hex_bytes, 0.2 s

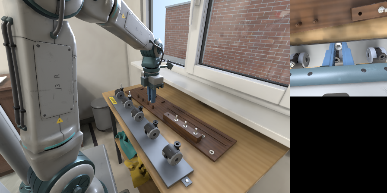R 23 297 530, 0 100 0, 49 0 -87, 13. Camera 407, -1 47 88, 100 3 0

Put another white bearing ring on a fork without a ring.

6A47A27E9800800800FFF
